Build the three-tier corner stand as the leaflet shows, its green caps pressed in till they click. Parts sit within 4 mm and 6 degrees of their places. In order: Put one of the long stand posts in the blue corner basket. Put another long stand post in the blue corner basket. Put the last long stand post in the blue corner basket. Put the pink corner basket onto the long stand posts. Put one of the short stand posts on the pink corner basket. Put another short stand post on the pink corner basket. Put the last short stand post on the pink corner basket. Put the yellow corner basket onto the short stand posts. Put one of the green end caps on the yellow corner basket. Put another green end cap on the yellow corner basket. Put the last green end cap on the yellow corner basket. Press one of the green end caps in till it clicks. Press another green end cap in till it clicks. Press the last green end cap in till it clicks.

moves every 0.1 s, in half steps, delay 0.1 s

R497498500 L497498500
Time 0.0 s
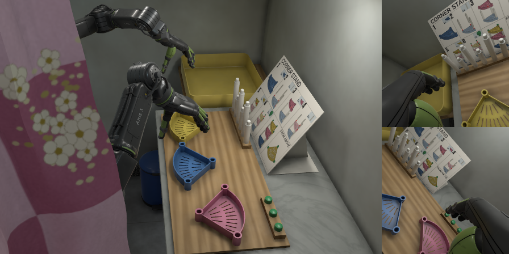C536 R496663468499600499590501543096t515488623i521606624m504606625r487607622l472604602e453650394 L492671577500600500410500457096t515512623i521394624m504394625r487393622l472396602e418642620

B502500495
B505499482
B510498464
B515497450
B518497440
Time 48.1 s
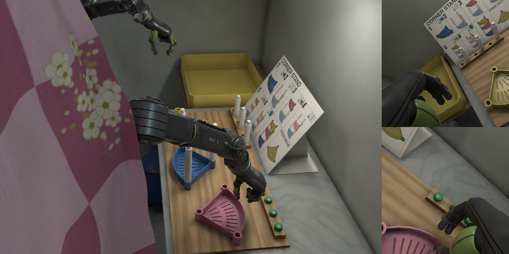C536 R543718459479598497597521512023t515528625i524565625m506566626r490540566l479539560e477623422 L475669606500600499401500489035t515478624i524428626m506428625r490460566l478461559e390644644

hold
hold
hold
hold
hold
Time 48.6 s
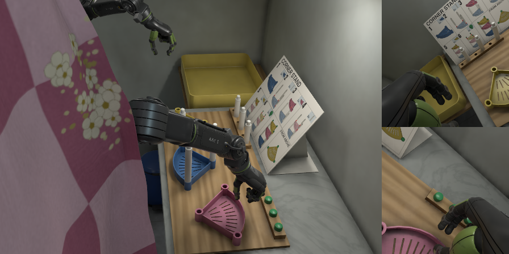C536 R543718459479598497597521512023t515528625i524565625m506566626r490540566l479539560e477623422 L476669606500600499401500489035t515478624i524428626m506428625r490460566l478461559e390644644

hold
hold
hold
hold
hold
hold
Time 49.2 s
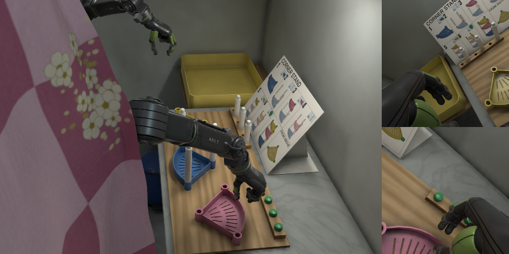C536 R543718459479598497597521512023t515528625i524565625m506566626r490540566l479539560e477623422 L476669606500600499401500489035t515478624i524428626m506428625r490460566l478461559e390644644

hold
hold
hold
hold
hold
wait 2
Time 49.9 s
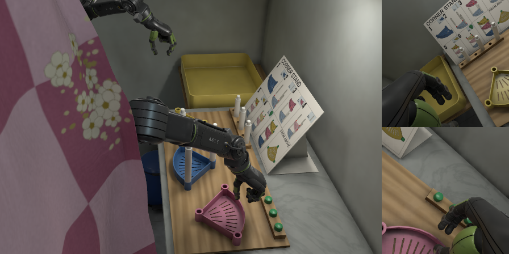C536 R543718459479598497597521512023t515528625i524565625m506566626r490540566l479539560e477623422 L476669606500600499401500489035t515478624i524428626m506428625r490460566l478461559e390644644

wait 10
R497500497t500502500i500499501m500498500
Rt500505499i500499500m500497499l500500499
Rt500501500i500499500m500499500
hold
hold
hold
hold
R489478495
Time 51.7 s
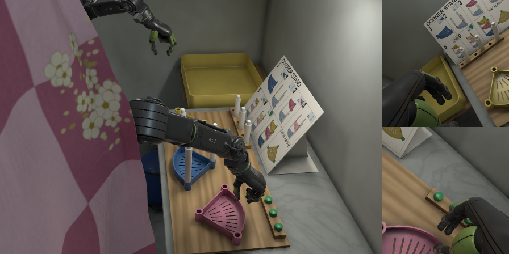C536 R543719459479598497597521512020t515529625i524564625m506565626r490540566l479539559e477623421 L476669606500600499401500489035t515478624i524428626m506428625r490460566l478461559e390644644

R477456489
R465438481
R455432474
R444436466
R435448458
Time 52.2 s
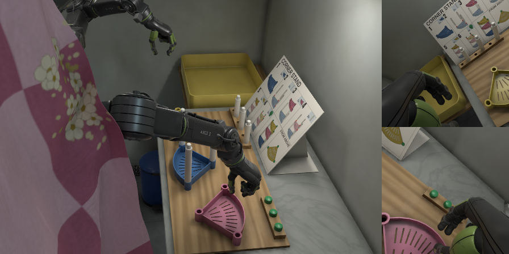C536 R537707455480598497597520512020t515529625i524564625m506565626r490540566l479539559e469615415 L476669606500600499401500489035t515478624i524428626m506428625r490460566l478461559e390644644

R429458450
R426464447
R422468446
R422468446e412506439
R425468449
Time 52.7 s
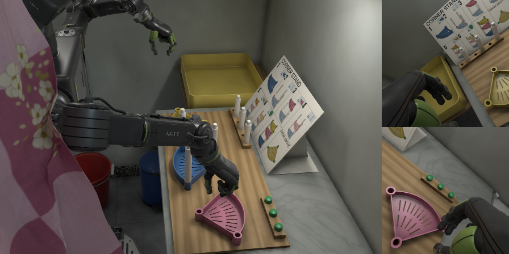C536 R518696442480598498597520512020t515529625i524564625m506565626r490540566l479539559e449610397 L476669606500600499401500489035t515478624i524428626m506428625r490460566l478461559e390644644

R431470451
R444478461
R460484473
R478492485
R494496495
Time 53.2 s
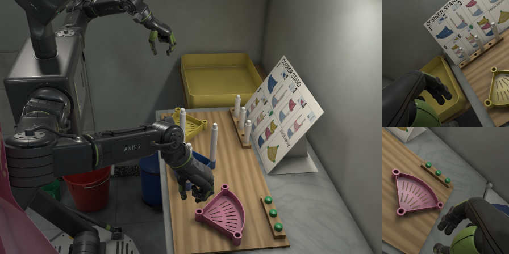C536 R502689431480598498597520512020t515529625i524564625m506565626r490540566l479539559e428619384 L475668606500600499401500489035t515478624i524428626m506428625r490460566l478461559e390644644

L500500500
hold
hold
hold
hold
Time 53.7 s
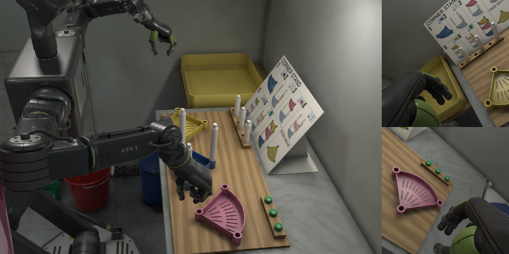C536 R501689430479598497597521512020t515529625i524564625m506565626r490540566l479539559e427619384 L476669606500600500401500489035t515478624i524428626m506428625r490460566l478461559e390644644

hold
hold
hold
R498500496500502500500
R500500489501504499500
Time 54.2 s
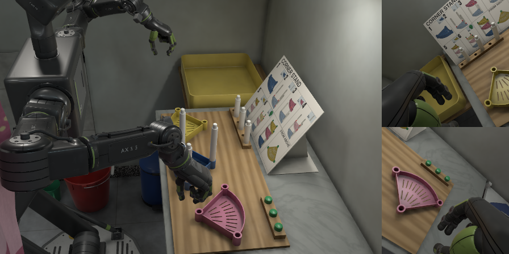C536 R501689430479598497597521512020t515529625i524564625m506565626r490540566l479539559e427619384 L475669606500600500401500489035t515478624i524428626m506428625r490460566l478461559e390644644

R502498483503506497500
R502500477503508497500
R502502472504512498500
R503506467506514500500
R505508466507514498500
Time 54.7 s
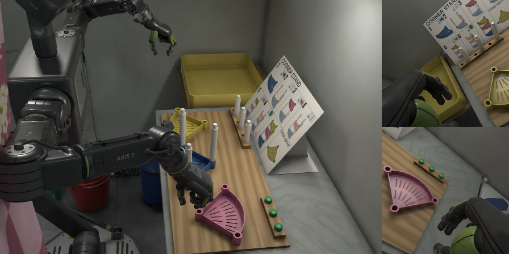C536 R502689426481598501598519506020t515529625i524564625m506565626r490540566l479539559e424624381 L475669606500600500401500489035t515478624i524428626m506428625r490460566l478461559e390644644

R505512469507514498500e481544485
R505518472508514500500e490554488
R506524479510512501500e495558490
R511526486510510501500e501560493
R514530497510508501500e510562495
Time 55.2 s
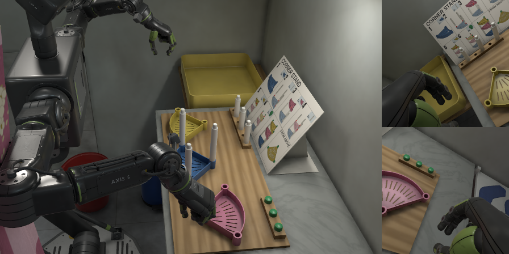C536 R504694418482598512598519494020t515529625i524564625m506565626r490540566l479539559e421637378 L475669606500600500401500489035t515478624i524428626m506428625r490460566l478461559e390644644

R520532508510506501500e520566499
R523534519510502504500e530566506 Le500502500
R529532527509498503500e541558511
R534528537509496503500e549552516
R535526544506492503500e557548521
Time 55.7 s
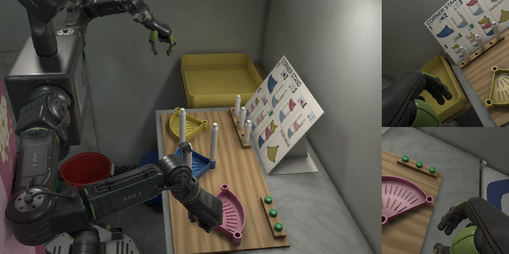C536 R509701422480596520597522492020t515529625i524564625m506565626r490540566l479539559e427652379 L475669608500600499401500489035t515478624i524428626m506428625r490460566l478461559e390644644

R540520551504490501500e567542528
R541514555501488501500e572534532
R543508560499486501500e576524536
R541502558496484502500e576516539
R541498555494484500500e575504540
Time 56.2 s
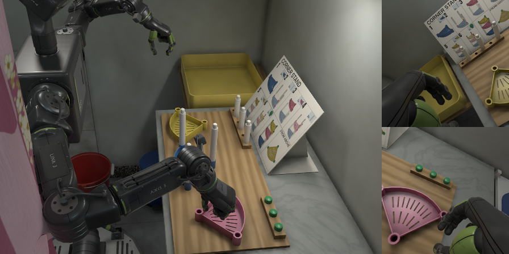C536 R519704436477596517597524499020t515529625i524564625m506565626r490540566l479539559e441660385 L475669608500600499401500489035t515478624i524428626m506428625r490460566l478461559e392644644

R540496551493486499500e568498539
R537494546491486497500e561494538
R534492540490488499500e558486538
R529490533490490499500e549482532
R528490523489492498500e538484527
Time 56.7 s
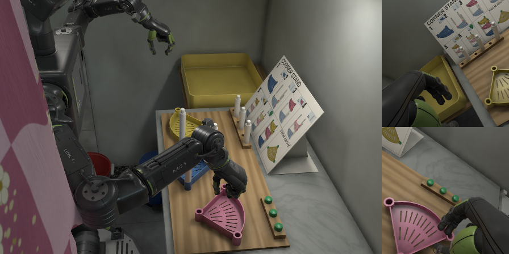C536 R527701449477597506597522508020t515529625i524564625m506565626r490540566l479539559e456659393 L474669607501600499401501489035t515478624i524428626m506428625r490460566l478461559e393644644

R516474521490496496500e528476520
R502476527493496496500
R498484517496498496500
hold
R501500496500500500500
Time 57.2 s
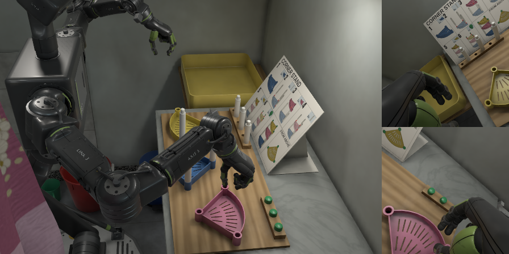C536 R532698454479598498597521512020t515529625i524564625m506565626r490540566l479539559e463655398 L475669607500600499401500489035t515478624i524428626m506428625r490460566l478461559e390645644

hold
hold
hold
hold
R494498500
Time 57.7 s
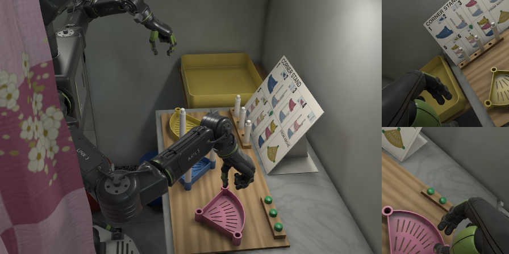C536 R532699453479598498597521512020t515529625i524564625m506565626r490540566l479539559e463655399 L476669606500600500401500489035t515478624i524428626m506428625r490460566l478461559e391644644

hold
hold
R499500499
hold
hold
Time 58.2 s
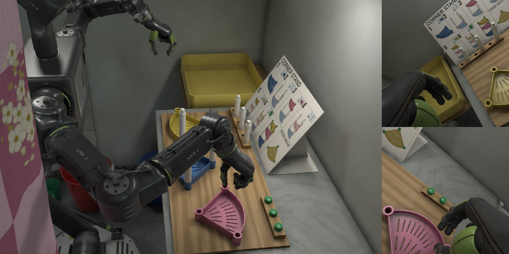C536 R532698453479598498597521512020t515529625i524564625m506565626r490540566l479539559e463655398 L476669606500600500401500489035t515478624i524428626m506428625r490460566l478461559e390644644

hold
hold
hold
hold
hold
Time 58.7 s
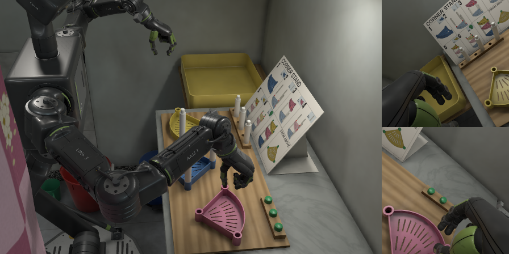C536 R532698454479598498597521512020t515529625i524564625m506565626r490540566l479539559e463655398 L476669606500600499401500489035t515478624i524428626m506428625r490460566l478461559e390644644

hold
hold
hold
hold
hold
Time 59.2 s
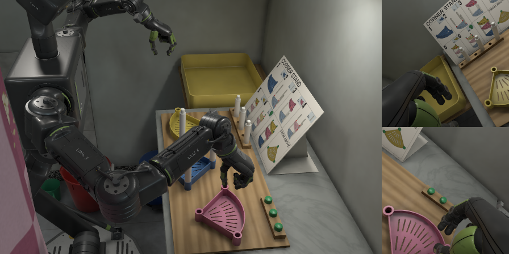C536 R532698454479598498597521512020t515529625i524564625m506565626r490540566l479539559e463655398 L476669606500600499401500489035t515478624i524428626m506428625r490460566l478461559e390644644

hold
hold
hold
hold
hold
